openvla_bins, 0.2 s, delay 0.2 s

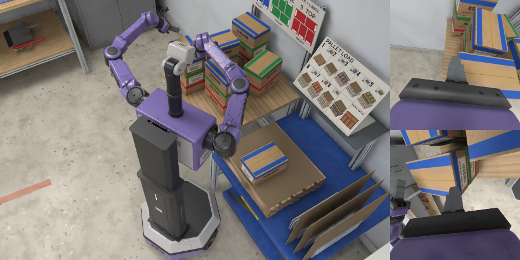R -1 -416 2023, -22 17 96, 42 91 -6, 0. L -107 -602 2164, 74 11 67, 42 70 -58, 0. Base. Camera 1705, -2 -60 -80

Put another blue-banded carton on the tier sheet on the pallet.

132 138 147 128 129 129 0 133 138 147 128 129 129 1 128 128 128
